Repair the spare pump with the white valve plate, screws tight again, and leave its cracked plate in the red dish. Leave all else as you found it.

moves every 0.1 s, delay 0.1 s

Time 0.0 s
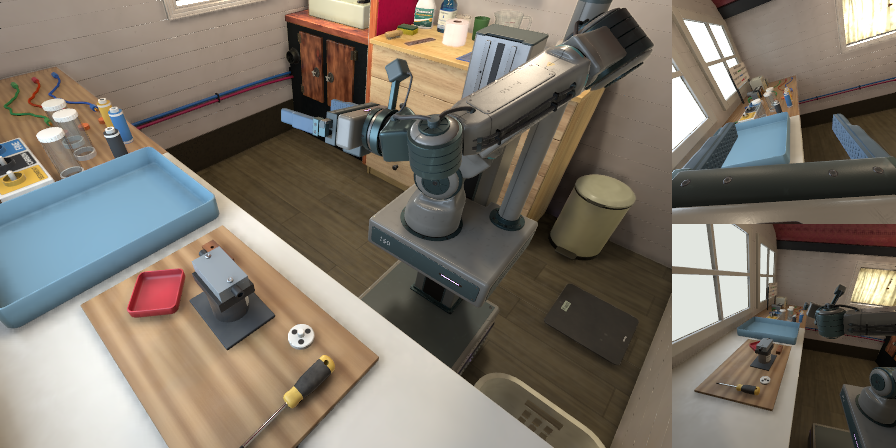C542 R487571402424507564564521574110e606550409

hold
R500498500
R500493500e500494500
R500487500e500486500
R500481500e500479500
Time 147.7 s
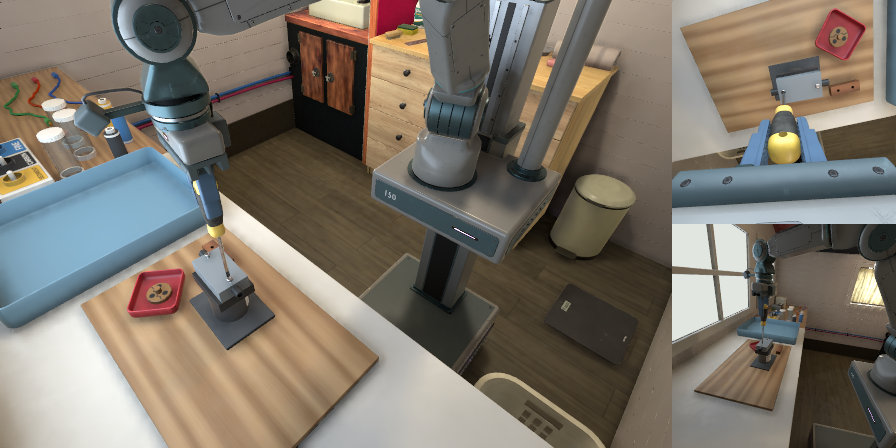C542 R455583351500600500436500576029e533514391

R499500500500456500500
R500500501500447500500
R500499500500442500500
R500499500500441500500
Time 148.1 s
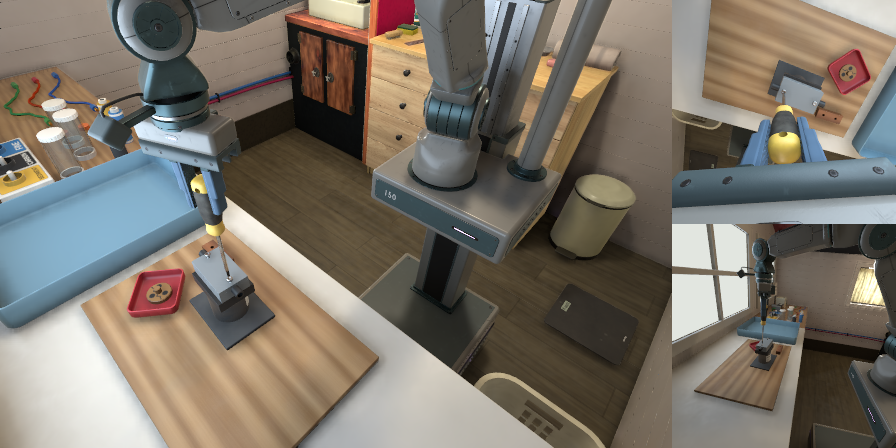C542 R455583351500600500402500518029e530512395

R499500500500441500500
R500500500500441500500
R500500500499440500500
R500500499499440500500
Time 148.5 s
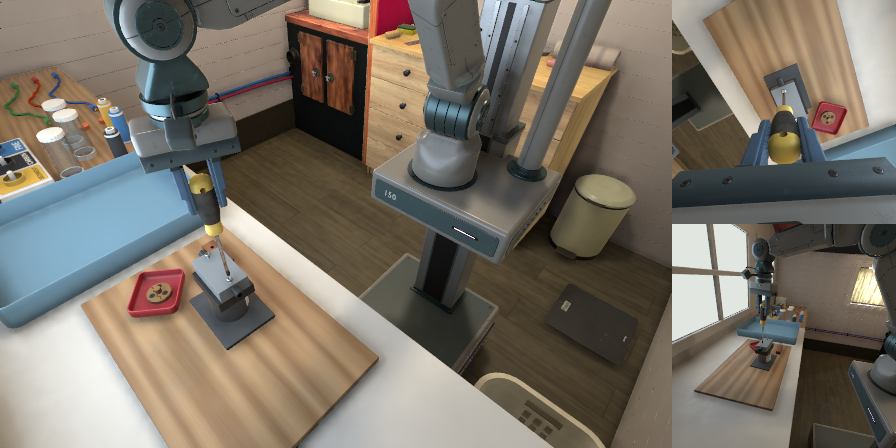C542 R455583351500600500421500439029e527511399

R500500500500440500500
R500500500500440500500
R500500500500441500500
R500499500500441500500
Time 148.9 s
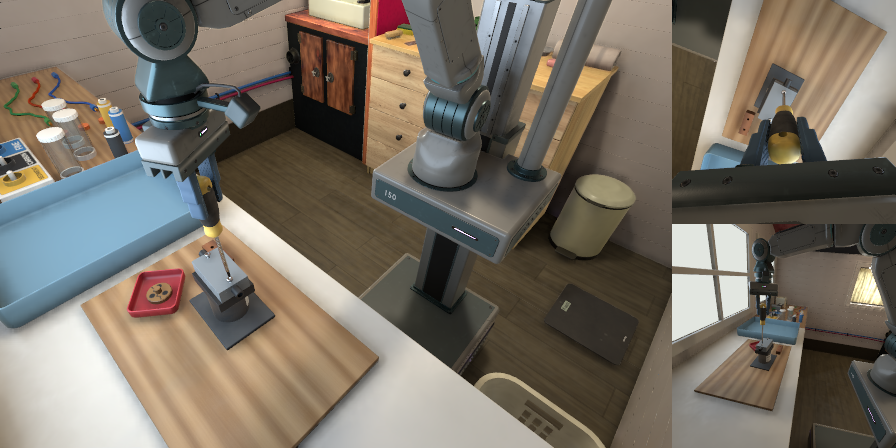C542 R455583350501600500492500400029e525511402

R500499499500440501500
R501500499500440501500
R501500500500441500500
R500500500500441500500
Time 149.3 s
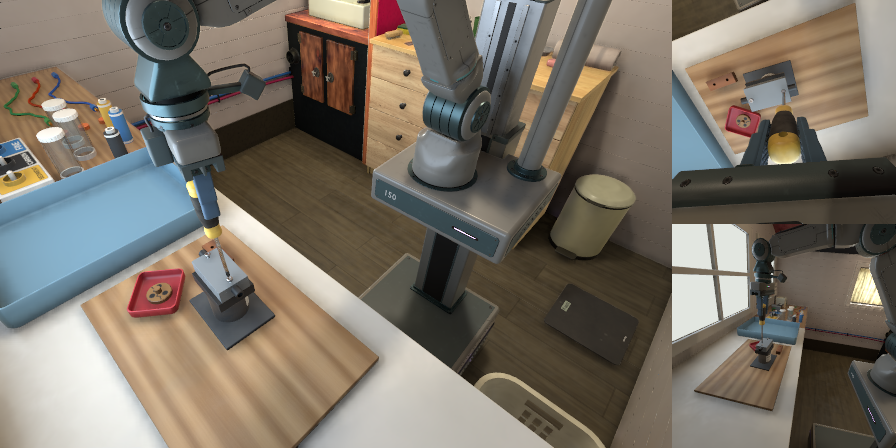C542 R455583350500600500569500428029e522510405

R500500500500440500500
R501500500500440500500
R501499501500440500500
R500499500500441500500
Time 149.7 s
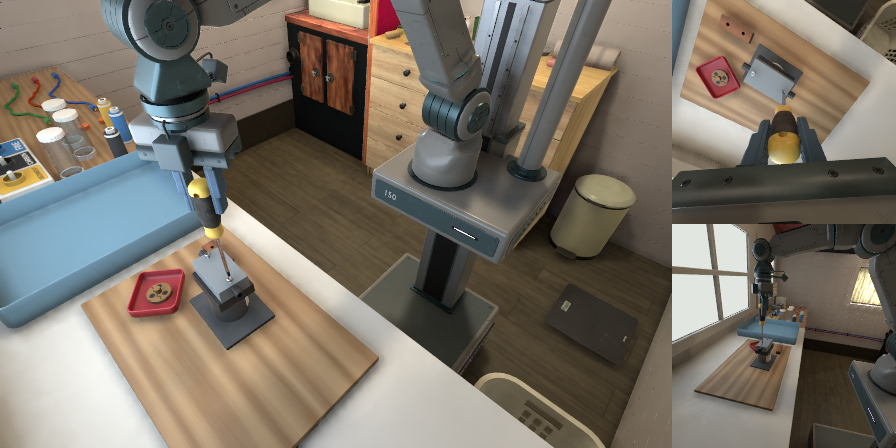C542 R455583350501600500600499503029e519510409

R500500501500441501500
R500500500500440501500
R501500501500440500500
R500500501500440500500
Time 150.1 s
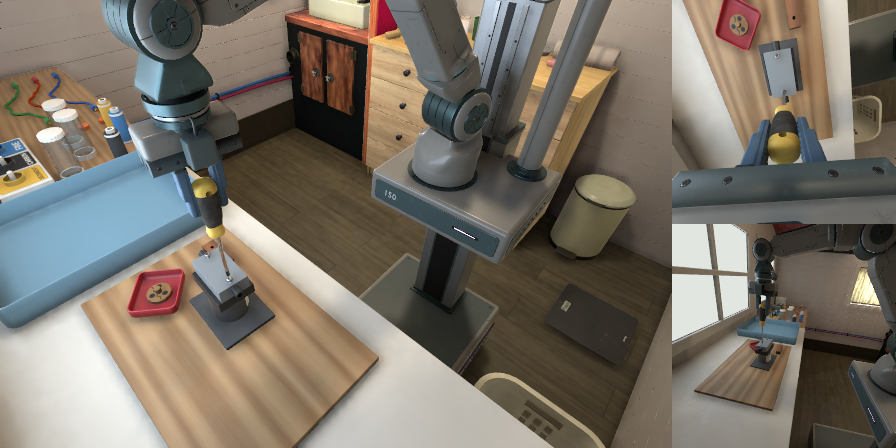C542 R455583350500600500565500576029e517511412

R500500501500441500500
R500500500500441500500
R500500500500440500500
R499500500500441500500
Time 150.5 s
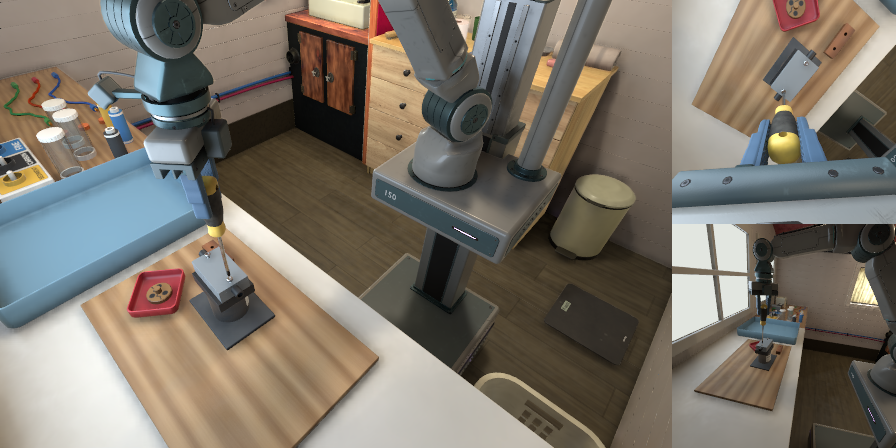C542 R455583350500600501487500599029e513512415

R500499501500450500500
R500499500500461500500
R500500500500477500500
hold
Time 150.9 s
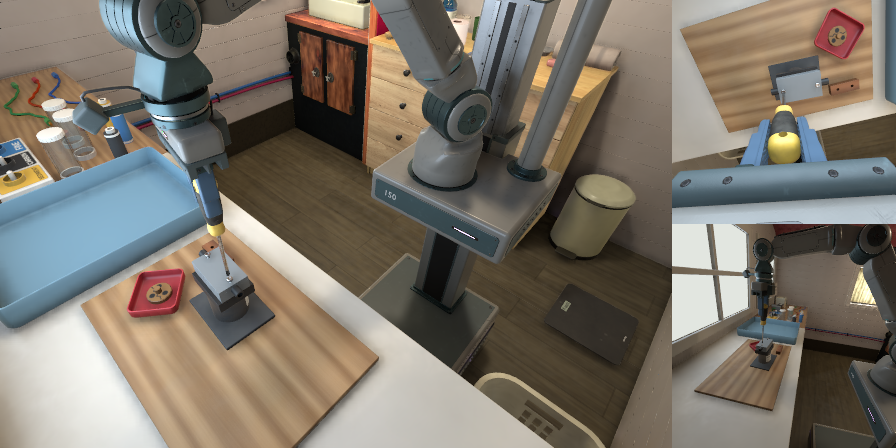C542 R455583350500600501436500577029e511512417

hold
hold
R500502501
R501505501
R501506501
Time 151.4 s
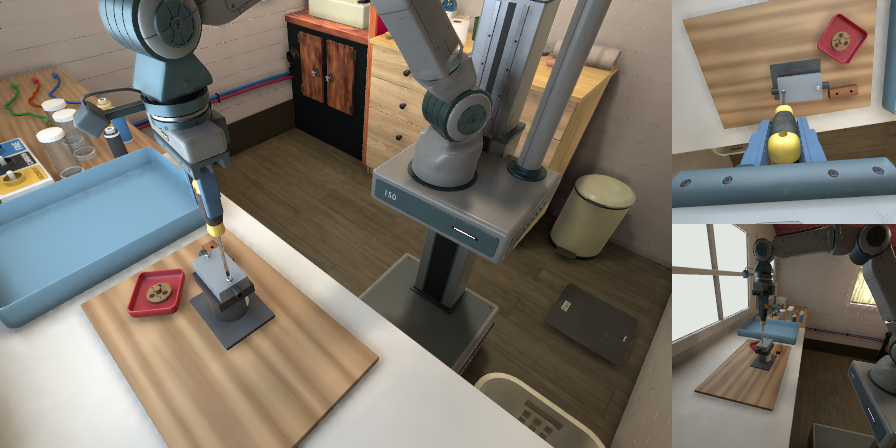C542 R455584351500600501435500576029e511512417

R500506500499502500500
R500504500500513500500
R500503500500528500500
R500503499500544500500
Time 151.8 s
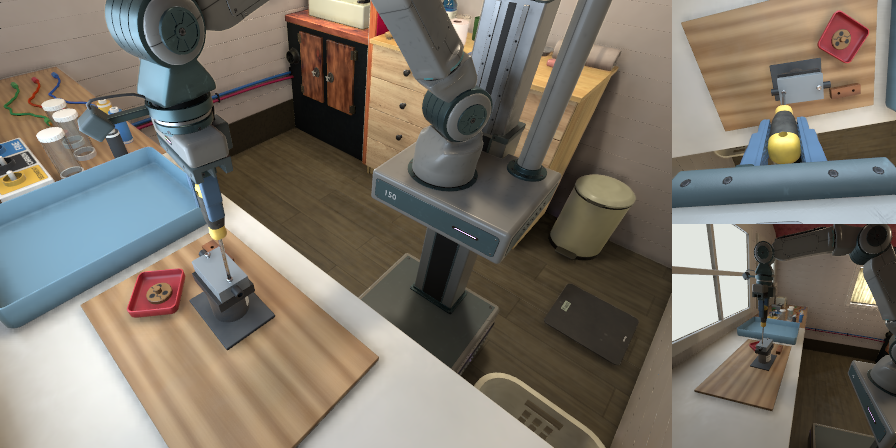C542 R455585351500600500444500583029e512512417

R500503499500554500500
R500503499500559500500
R500503499500560499500
R500503499500560499500
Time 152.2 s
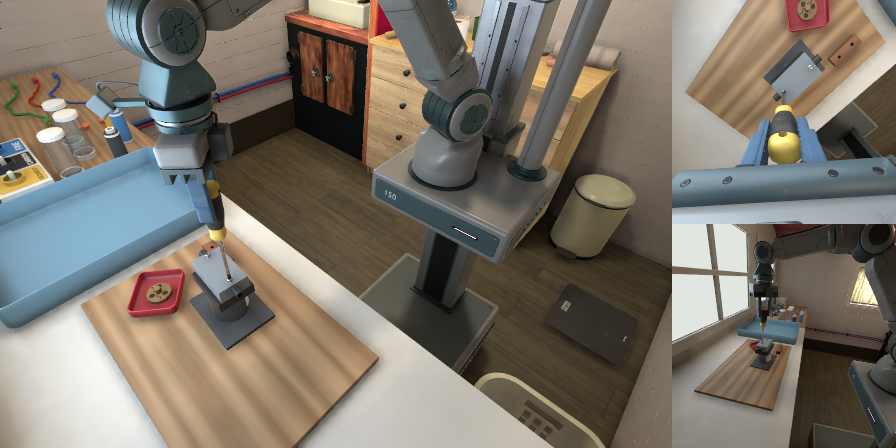C542 R455585351500600500515500599029e515511414

R500503499500560499500
R500503499501561500500
R500503499500561500500
R499503500500560499500
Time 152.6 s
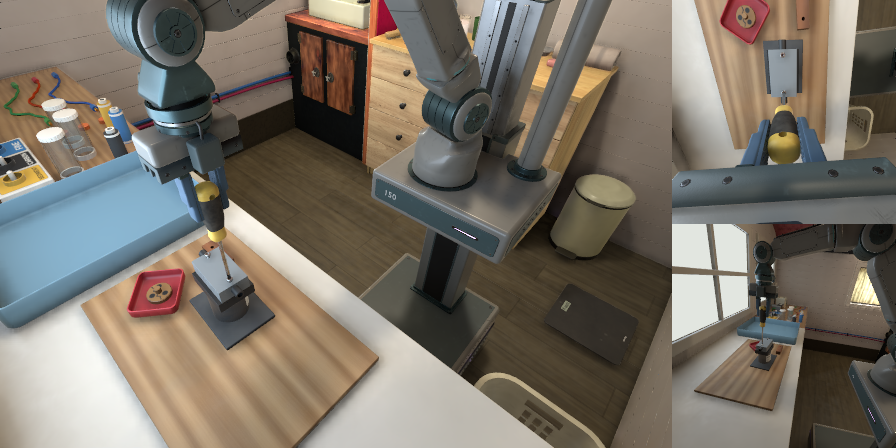C542 R455585350500600500584500555029e518510410

R499503500500560499500
R499503500500561499500
R500503499501561500500
R500503500500560500500
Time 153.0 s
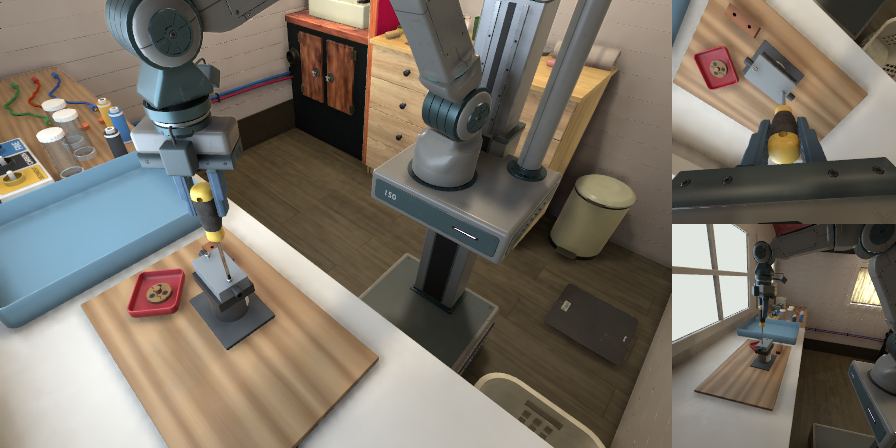C542 R455585350500600500597500475029e521510407

R500503500500560499500
R500503500500561499500
R500503500500561499500
R500503500501560499500
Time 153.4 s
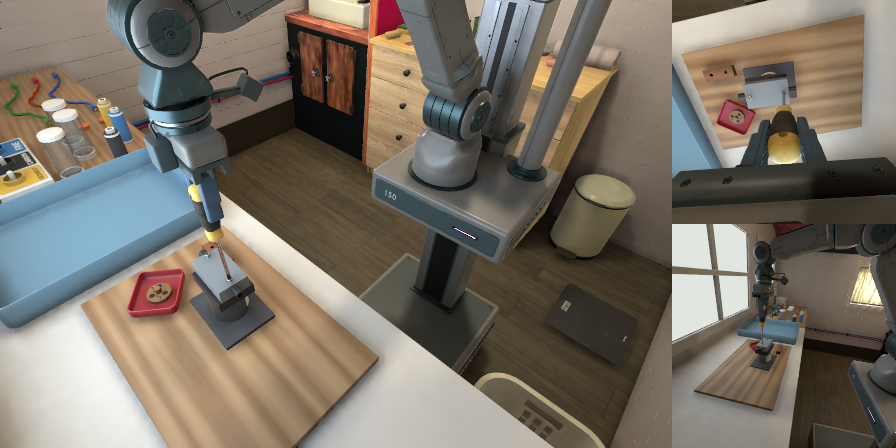C542 R455585350500600500546500411029e523510404

R500503500500560499500
R500503500500560499500
R501503500500561500500
R501503500500561500500
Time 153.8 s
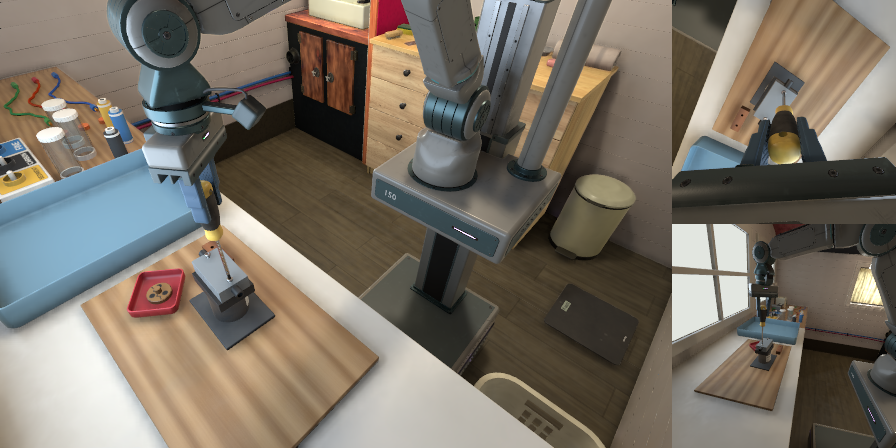C542 R455585351500600500465500406029e526511400

R500503500500560499500
R500503500500560499500
R500503500500560499500
R501503500501561500500
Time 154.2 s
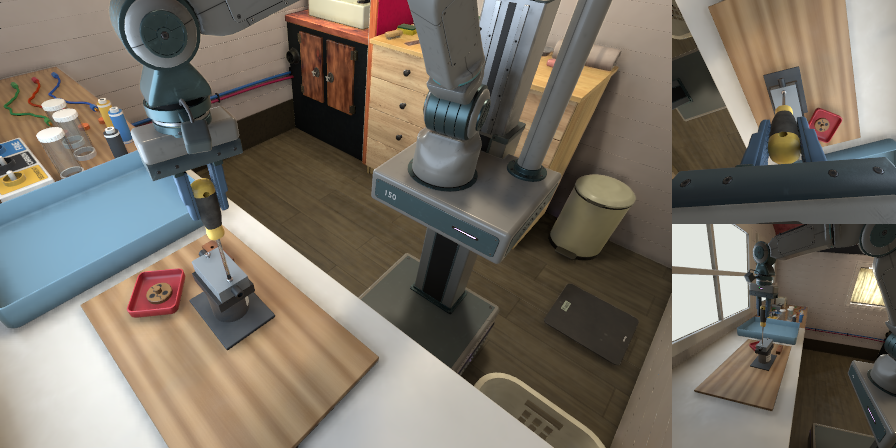C542 R455585351500600500407500463029e529512397

R501503500501561500500
R501503500500560500500
R500503500500559499500
R500503499500551499500
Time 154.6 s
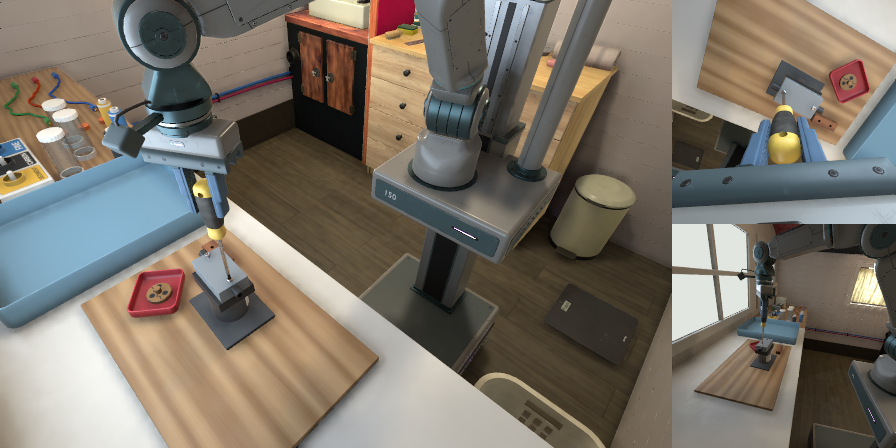C542 R455585351500600499410500544029e532513393

R500503499501540500500
R501503499501524500500
hold
hold
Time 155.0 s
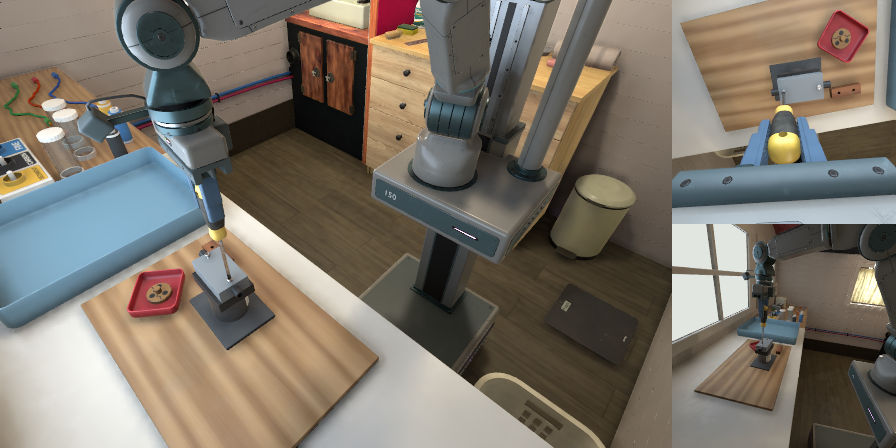C542 R455585351500600500441500580029e533514390

hold
R500501500
R500499500
R500496500
R501493500500498500500
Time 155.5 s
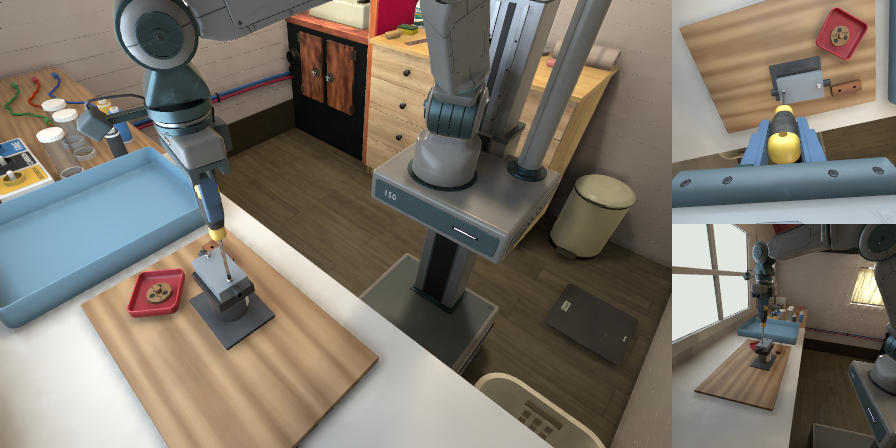C542 R455585351500600500441500581029e533514390

R500494500500486500500
R500497500500472500500
R499500500500457501500
R500500501499447501500
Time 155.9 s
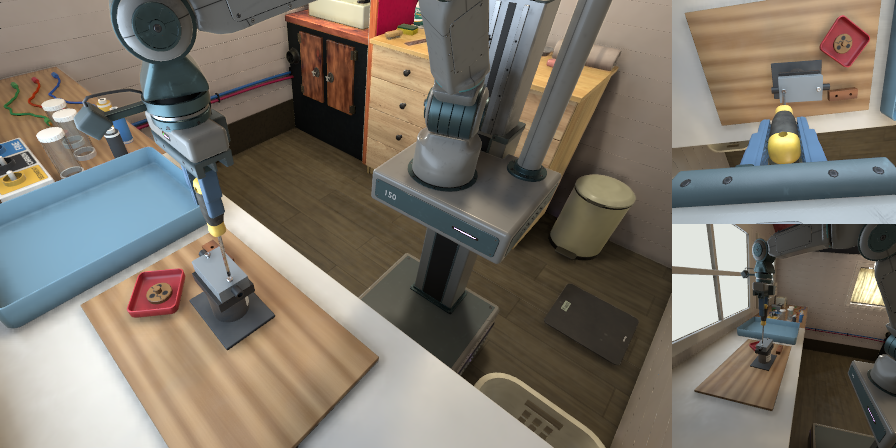C542 R455583351500600501422500563029e532513392

R500499500499441500500
R499499500500440500500
R499500500500440500500
R500500500500441500500
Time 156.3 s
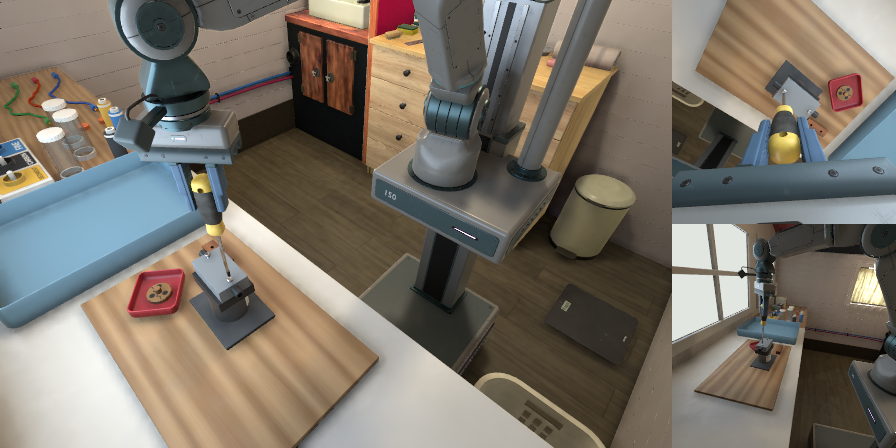C542 R455583351500600500401500486029e529512397

R500499500500441501500
R500500499500441501500
R500500500500440500500
R500500500500440500500
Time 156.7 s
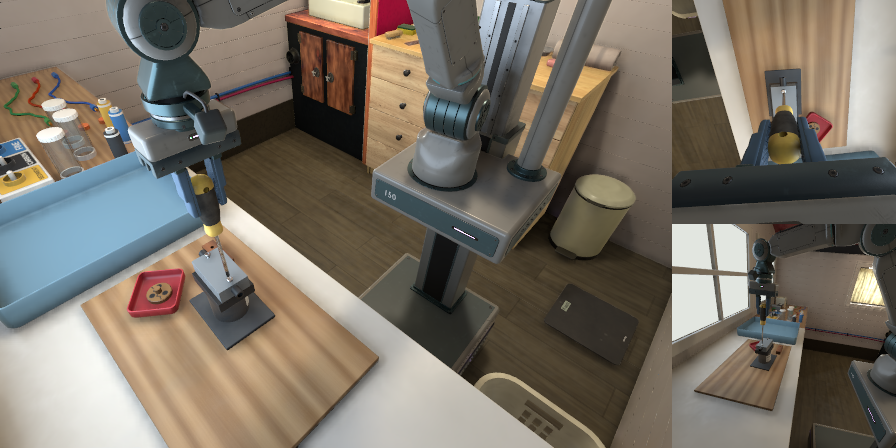C542 R455583351500600500444500417029e526511401

R500499500500440500500
R500500500500441500500
R500500500500441500500
R500500499500440500500
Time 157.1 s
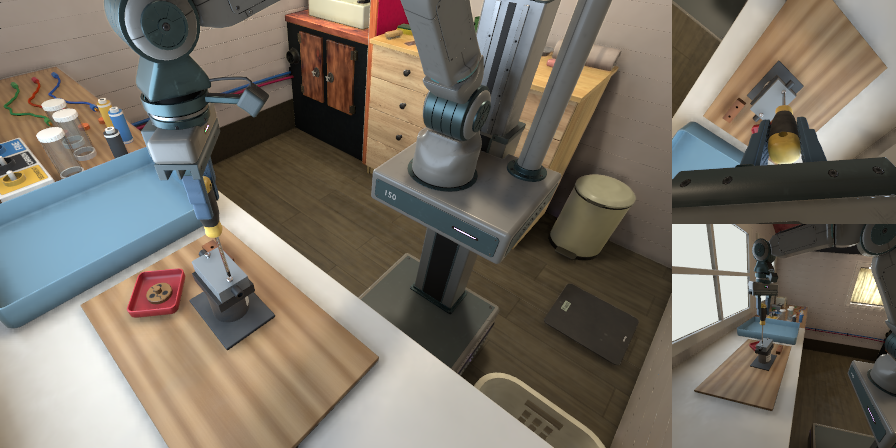C542 R455583350500600500523500403029e523510404

R501499499500440501500
R501499500500440501500
R501500500500441501500
R500500500500441500500
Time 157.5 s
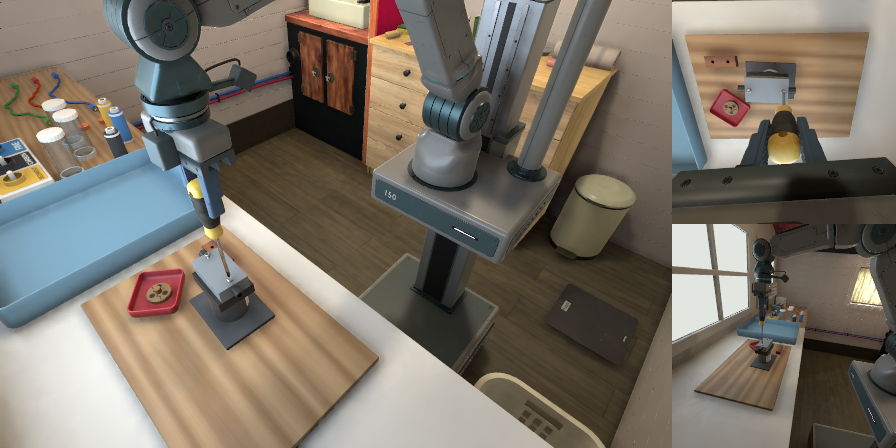C542 R455583350500600500588500453029e521510407

R500500500500440500500
R500500500500440500500
R501500501500440501500
R501500501500441501500
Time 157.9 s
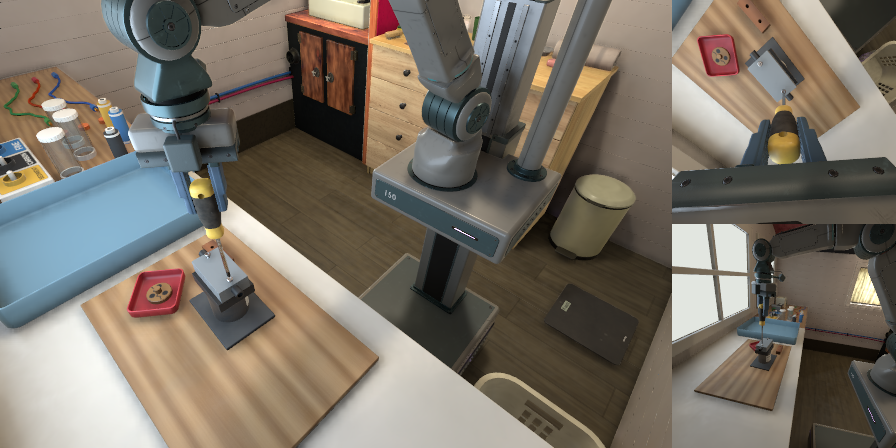C542 R455583350500600500594500534029e518510410

R501499501500441501500
R500500501500440500500
R500500500500440500500
R499500500500440500500
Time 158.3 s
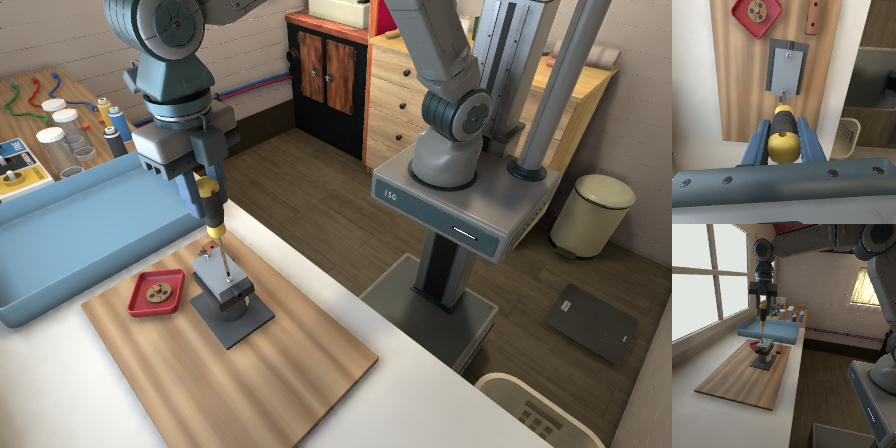C542 R455583351500600500538500593029e515511414

R500500500500441501500
R500500501500442501500
R500500501500450500500
R500499501500460500500
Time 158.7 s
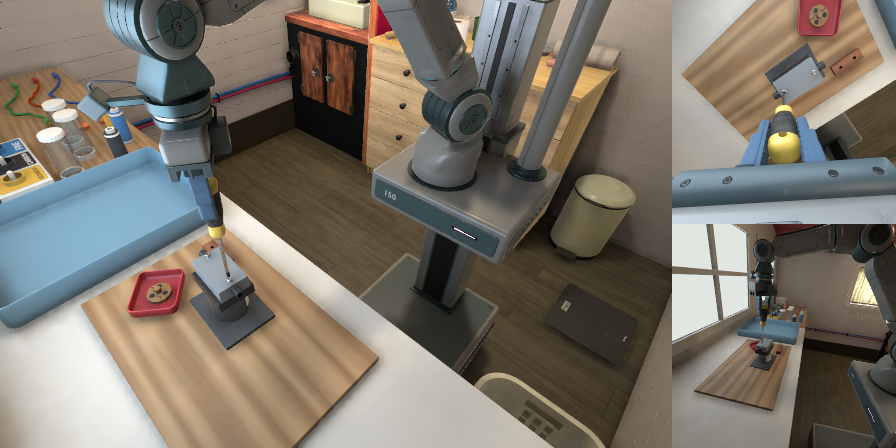C542 R455583351500600500458500591029e512512417

R500500500500477500500
hold
R500500500
R499499500500500500500
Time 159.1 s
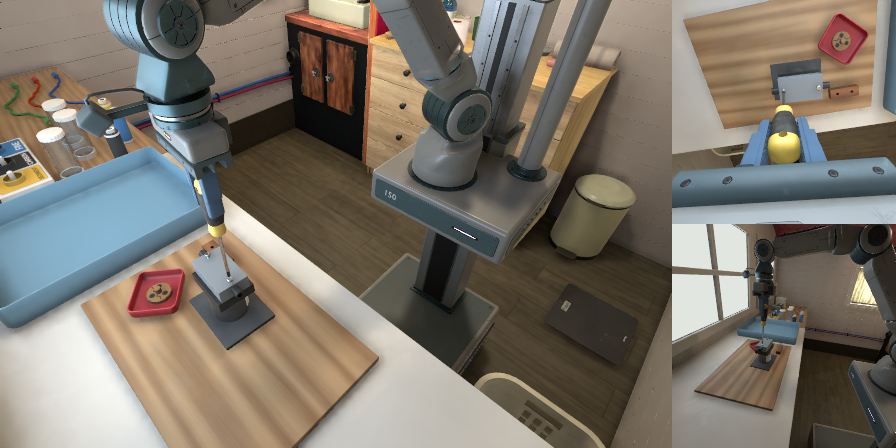C542 R455583351500600500435500576029e511512418

hold
R500500500
R500503500
R500505500
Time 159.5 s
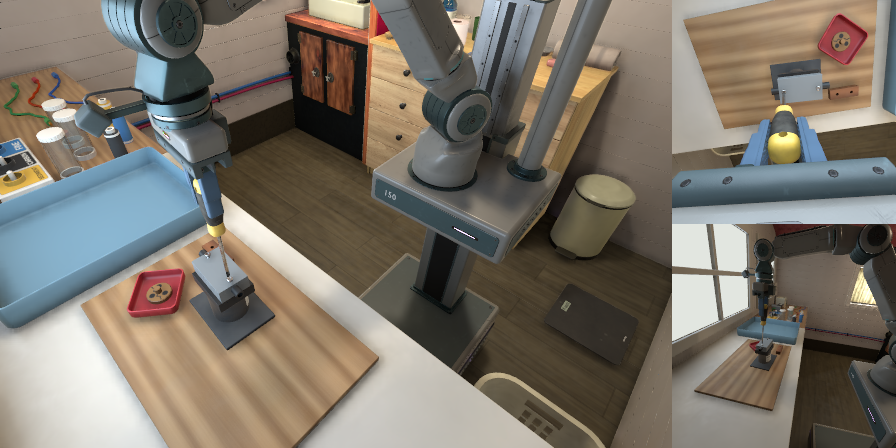C542 R455583351500600500435500576029e511512418

R500506500
R500505500500502500500
R500504500500513500500
R500503500500526500500
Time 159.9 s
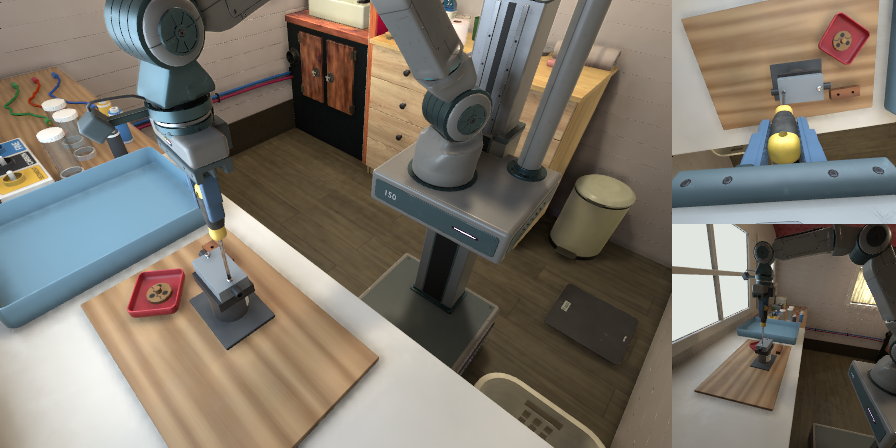C542 R455585351500600500437500577029e511512417

R500503500500541500500
R500503500500551500500
R500503500500556500500
R500503499501556500500
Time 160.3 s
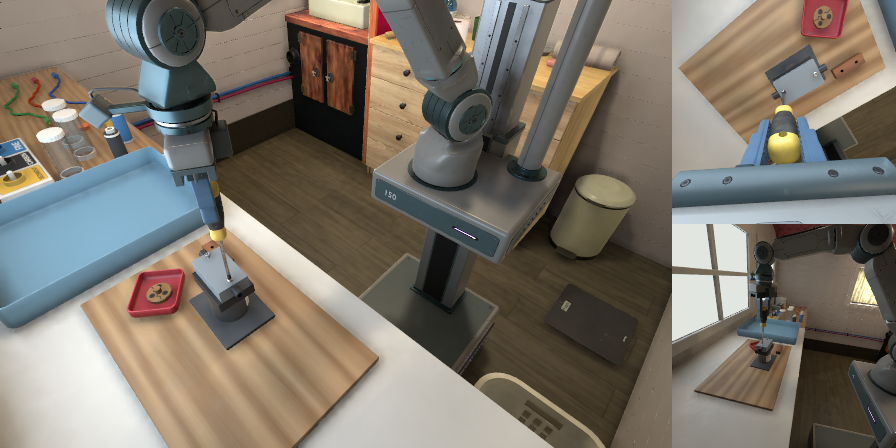C542 R455585351500600499490501600029e514511415

R500503499501556500500
R499503500500557500500
R499503500500557500500
R499503500500557499500
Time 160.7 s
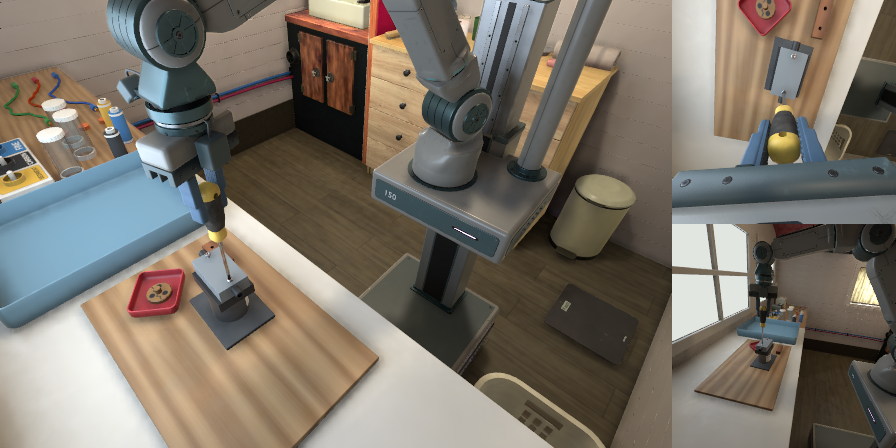C542 R455585351500600500563500577029e517511412

R499503499501557500500
R500503500500557500500
R500503500500557500500
R499503500500557500500
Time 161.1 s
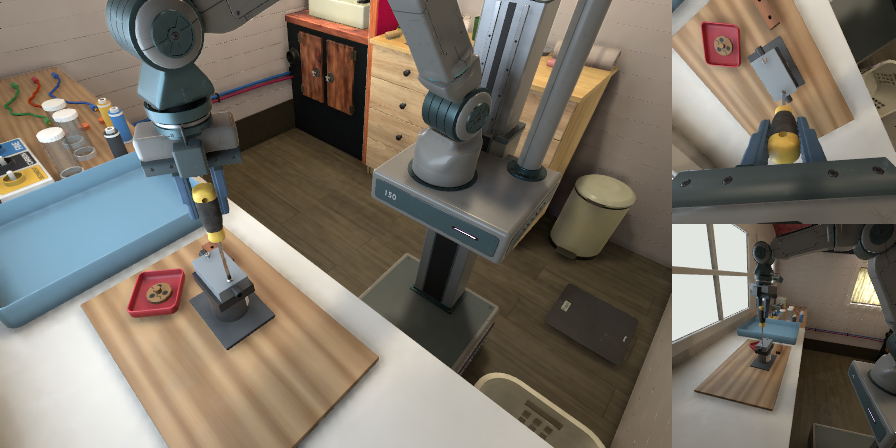C542 R455585350500600500600500510029e520510408

R499503500500557499500
R499503500500557499500
R500503500500556500500
R500503500501556500500
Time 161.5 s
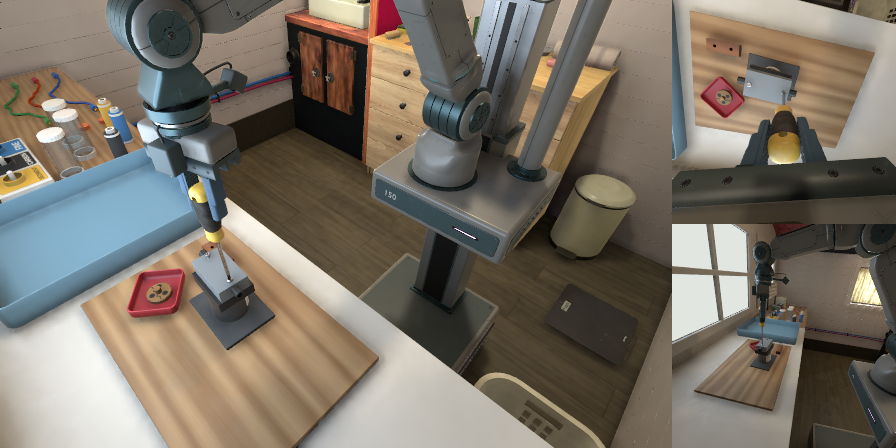C542 R455585350500600500577499436029e522510405

R500503500500557500500
R499503501500557499500
R499503501500557499500
R500503500500557500500
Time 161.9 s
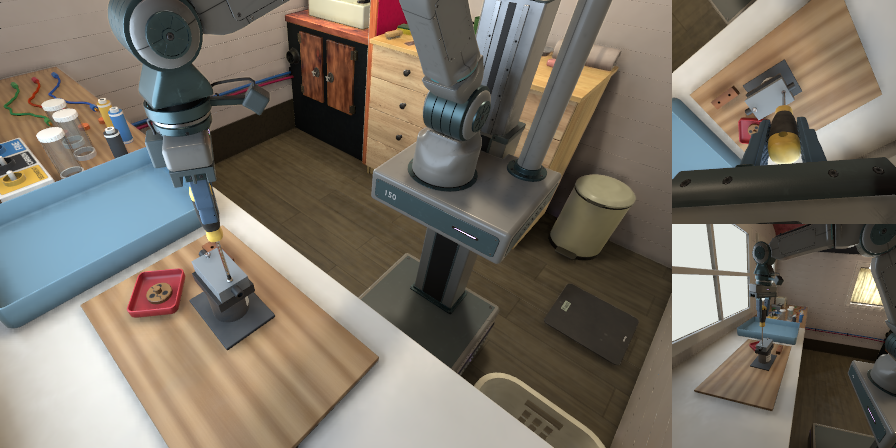C542 R455585351500600500510500400029e524511402

R501503500501557500500
R500503500500557500500
R500503501500557499500
R500503501500557499500
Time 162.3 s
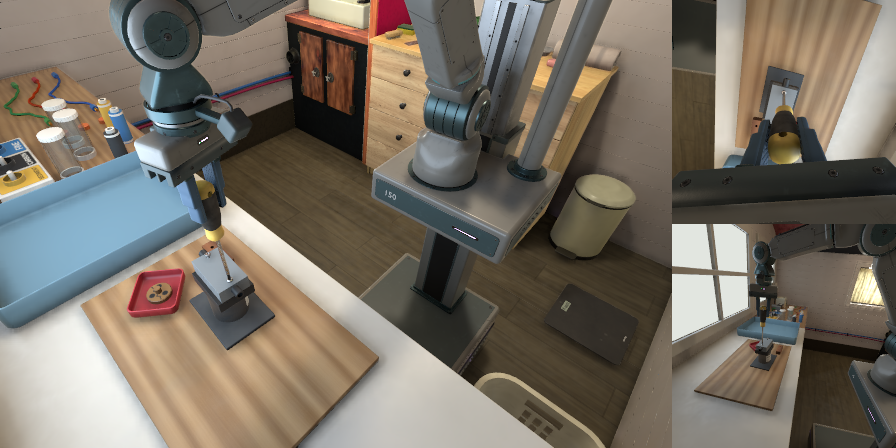C542 R455585351500600500436500423029e527511399

R500503500500557500500
R501503500501556500500
R501503500501556500500e509504486
R500503500500557500500
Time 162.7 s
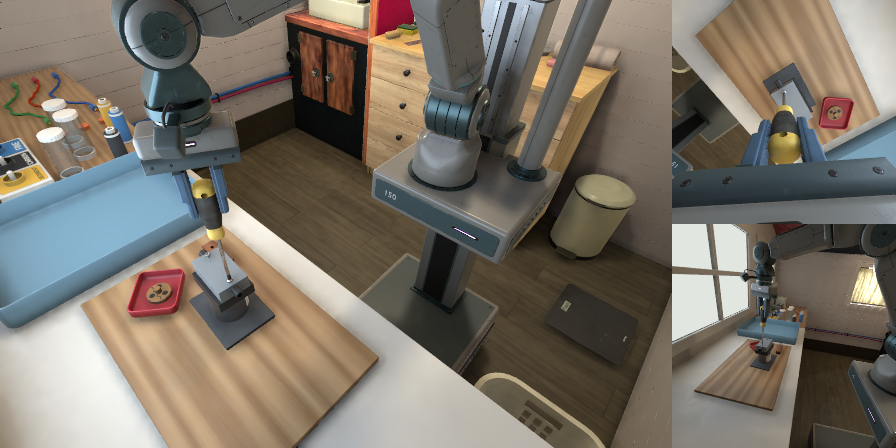C542 R455585351500600500400500490029e530512395

R500503500500557500500
R500503500500556500500
R500503500500548500500
R500503500501538500500
